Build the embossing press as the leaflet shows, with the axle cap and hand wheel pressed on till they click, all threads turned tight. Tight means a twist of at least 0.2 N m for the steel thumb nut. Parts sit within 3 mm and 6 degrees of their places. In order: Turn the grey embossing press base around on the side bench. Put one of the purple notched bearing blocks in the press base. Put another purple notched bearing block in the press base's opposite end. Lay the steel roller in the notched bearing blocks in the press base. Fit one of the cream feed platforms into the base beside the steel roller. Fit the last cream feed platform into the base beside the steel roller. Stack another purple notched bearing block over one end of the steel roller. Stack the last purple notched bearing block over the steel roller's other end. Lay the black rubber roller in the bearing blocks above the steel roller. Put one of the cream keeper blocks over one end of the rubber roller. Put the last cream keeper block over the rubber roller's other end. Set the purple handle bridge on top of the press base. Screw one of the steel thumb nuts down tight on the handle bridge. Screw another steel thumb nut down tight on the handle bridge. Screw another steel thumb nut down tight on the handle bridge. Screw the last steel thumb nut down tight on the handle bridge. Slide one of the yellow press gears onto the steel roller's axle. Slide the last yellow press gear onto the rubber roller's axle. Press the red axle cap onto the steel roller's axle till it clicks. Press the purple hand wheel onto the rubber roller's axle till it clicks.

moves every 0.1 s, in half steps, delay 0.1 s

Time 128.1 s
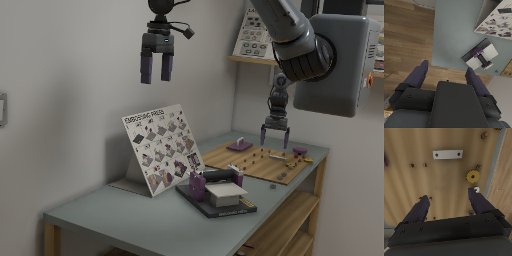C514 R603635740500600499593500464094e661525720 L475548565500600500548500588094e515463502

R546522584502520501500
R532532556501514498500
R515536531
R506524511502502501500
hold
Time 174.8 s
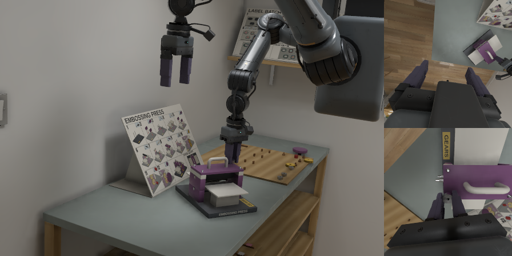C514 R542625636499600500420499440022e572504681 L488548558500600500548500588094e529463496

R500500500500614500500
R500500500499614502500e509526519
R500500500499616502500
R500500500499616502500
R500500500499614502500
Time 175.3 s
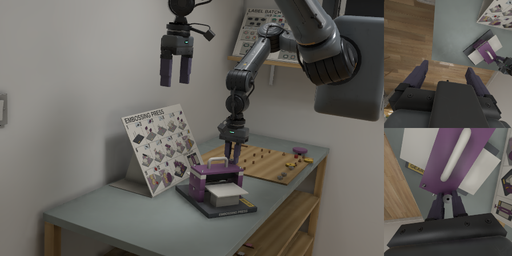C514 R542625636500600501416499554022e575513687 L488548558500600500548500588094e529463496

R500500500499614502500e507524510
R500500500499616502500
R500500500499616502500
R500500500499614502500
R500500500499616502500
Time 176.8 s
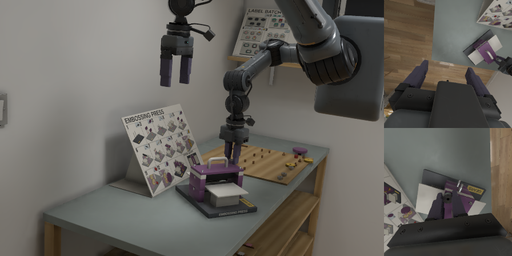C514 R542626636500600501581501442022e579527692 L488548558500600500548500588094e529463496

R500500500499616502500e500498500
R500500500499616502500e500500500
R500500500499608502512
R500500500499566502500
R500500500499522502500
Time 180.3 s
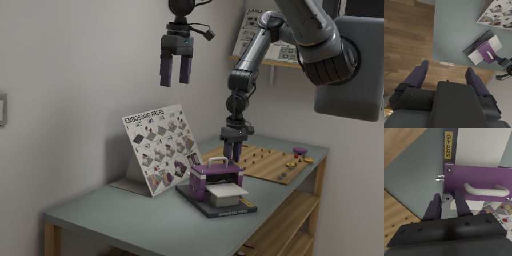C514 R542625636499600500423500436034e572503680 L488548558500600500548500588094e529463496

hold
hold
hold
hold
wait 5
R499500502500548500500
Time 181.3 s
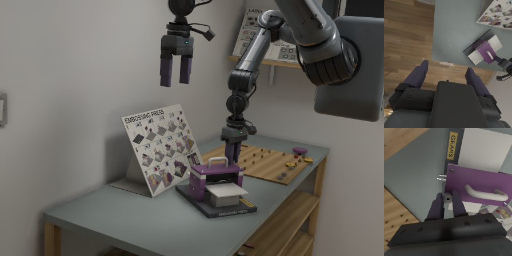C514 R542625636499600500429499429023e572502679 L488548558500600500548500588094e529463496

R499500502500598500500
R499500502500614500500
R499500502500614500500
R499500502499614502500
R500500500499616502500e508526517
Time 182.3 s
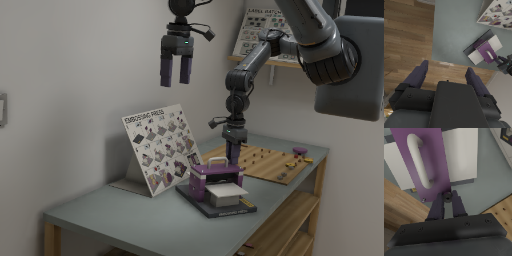C514 R543626636500600500466500594022e576517689 L488548558500600500548500588094e529463496

R497500501501616503500
R497500501499616502500
R497500501499614502500e507526508
R497500501499614502500
R497500503499616502500
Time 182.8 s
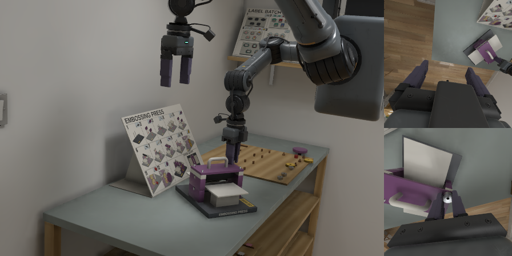C514 R543626636500600500560500580022e578525692 L488548558500600500548500588094e529463496

R498500504499616502500e500502500
R498500504499616502500e498490499
R498500504500614500500
R498500504500616500500e500500500
R501500503500616500500
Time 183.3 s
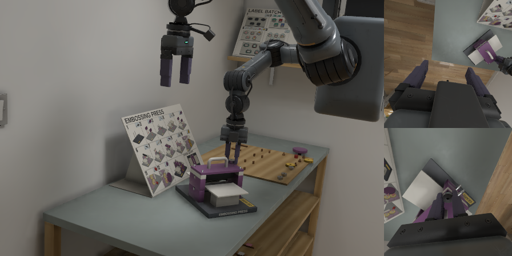C514 R542626636499600500596501472022e579528692 L488548558500600500548500588094e529463496

R501500503500614500500e500500500
R501500503500614500500e498492499
R501500503499616502500
R501500503499616502500
R502500501500606500512e504516502
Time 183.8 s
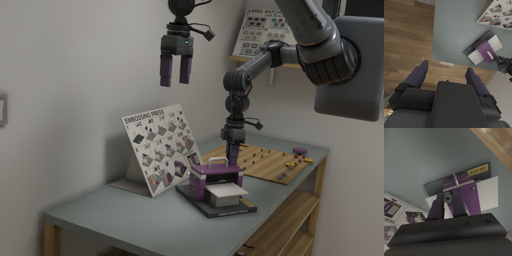C514 R542626636499600500518500402022e579528693 L488548558500600500548500588094e529463496

R502500501500566500500
R502500501500524500500
hold
R501500498500490500500
R501500498500450500500
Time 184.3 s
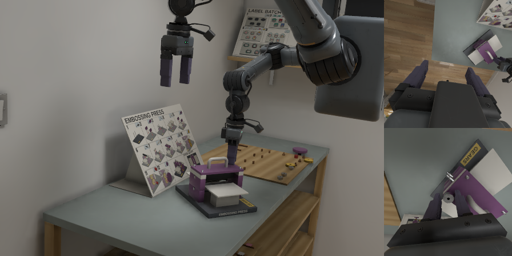C514 R542626637499600500478500402034e580531693 L488548558500600500548500588094e529463496

R500500500500408500500
R500500500501388498500
R500500500501384498500e489470491
R500500500500384500500
R499498502500386500500
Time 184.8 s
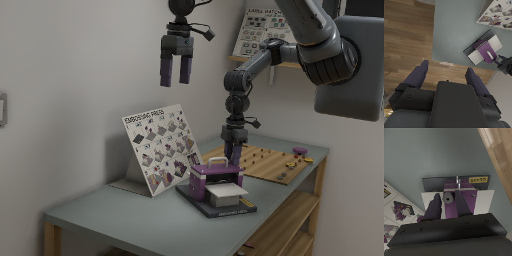C514 R542626636499600500564501423034e579526692 L488548558500600500548500588094e529463496

R500500500501386498500e489472491
R500500500502384501500
R500500500500384500500
R500500500501386498500e490470487
R500500500500386500500
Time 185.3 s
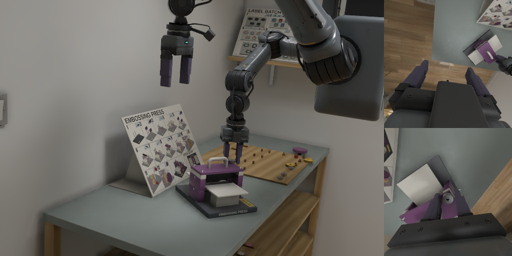C514 R543626637500600500598500522034e577519690 L488548558500600500548500588094e529463496

R500498500500384500500
R502500501503384499500e491468485
R498500499500384500500
R498500499500386500500
R499498502501386498500e495488491
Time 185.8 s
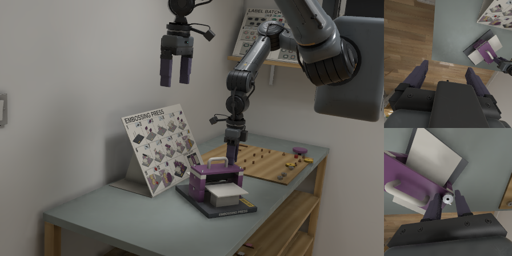C514 R542626636499600500525500597034e574511686 L488548558500600500548500588094e529463496

R501500498501384498500e497500497
R500500500500384500500e500502500
R502500501500386500500e502500501
R500500500500386500500e503500503
R500500500501384498500
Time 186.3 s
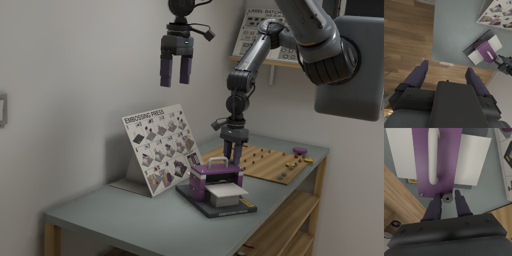C514 R542626636499600501425499566034e574509685 L488548558500600500548500588094e529463496

R500498500501384498500
R500500500500386500500e496486489
R500500500500386500500e498492495
R500500500501384498500
R498500499501392498466
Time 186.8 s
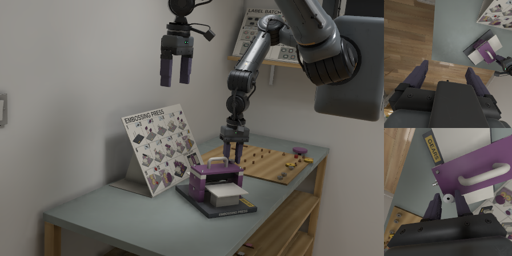C514 R543626636499600500404499473034e573506682 L488548558500600500548500588094e529463496

R500500500500434500500
R502500501500478500500
hold
R500500500
hold
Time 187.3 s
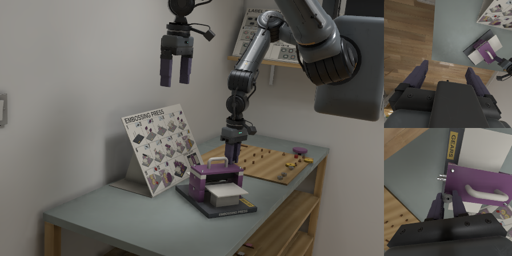C514 R542626636499600500429500429023e572503680 L488548558500600500548500588094e529463496

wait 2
R499500502500544500500
R499500502500590500500
R500500500499606502500
R500500500499606502500
R500500500499606502500
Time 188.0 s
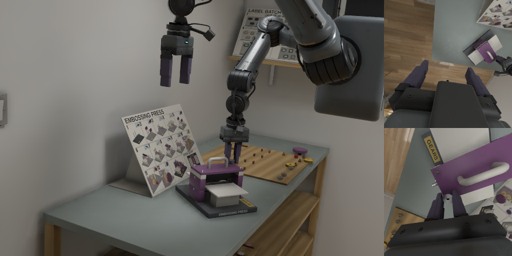C514 R542626636499600501401499485023e573507683 L488548558500600500548500588094e529463496

R500500500499606502500e507524514
R500500500499606502500
R500500500499606502500
R500500500499606502500
R500500500499606502500
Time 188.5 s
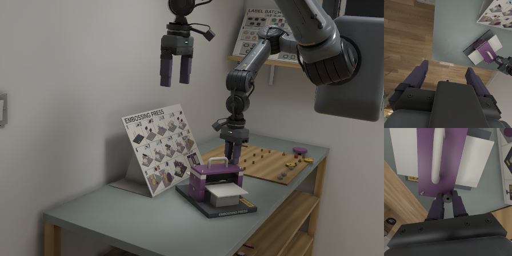C514 R543626636499600501435499576023e575515688 L488548558500600500548500588094e529463496

R500500500499606502500e507522510 Le499500502
R497500501499606502500
R497500501500606500500
R497500501499602502500
R499500502499578502500
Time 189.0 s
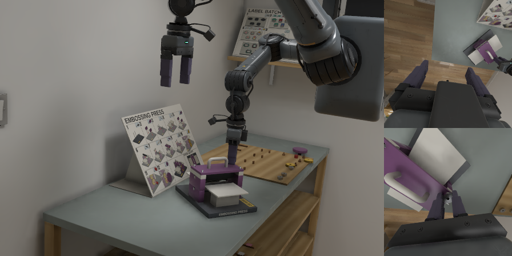C514 R543626636500600501521499598022e577522691 L488548558500600500548500588094e529463496

R499500502500552500500
R499500502500540500500
R499500502500538500500e500502500
R499500502500540500500
R499500502499540502500
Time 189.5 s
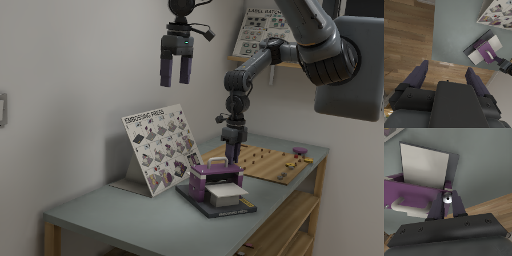C514 R543626636500600501570500571022e578526692 L488548558500600500548500588094e529463496

R499500502499540502500
R499500502500538500500
R499500502500528500500
R499500502500520500500
R499500502500516500500
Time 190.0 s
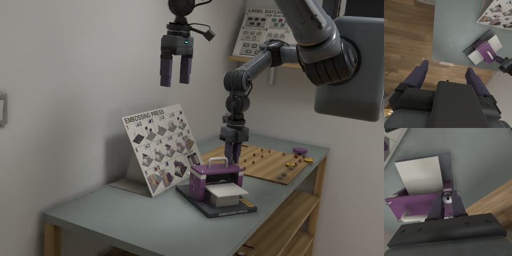C514 R542626636499600500588501548022e579528692 L488548558500600500548500588094e529463496

R500500500500496500500
hold
hold
hold
hold
R500500500500530500500e500498500
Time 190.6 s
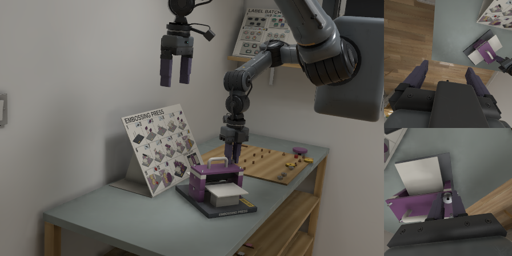C514 R542626636499600500589501546022e579528693 L488548558500600500548500588094e529463496

R500500500500562500500e495490496
R500500500500576500500
R500500500500574500500e500504500
R500500500500548500500
hold
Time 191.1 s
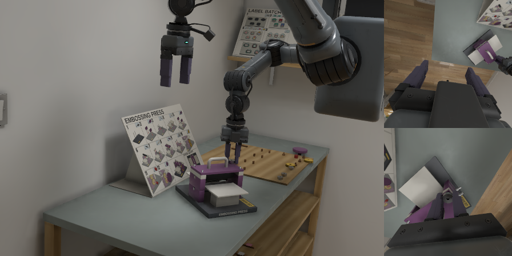C514 R542626636500600501600500495024e579528692 L488548558500600500548500588094e529463496

hold
hold
R500500500500502500510
hold
hold
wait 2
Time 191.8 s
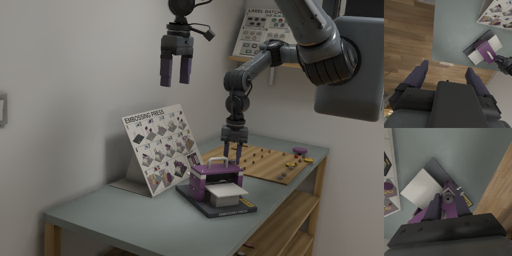C514 R542626636500600501600501491033e579528692 L488548558500600500548500588094e529463496

hold
R502486501500498500500e501482503
R504462502e499452502
R520460518500484500500e516454518
R548484544500462500500e541472540
R574510564501446498506
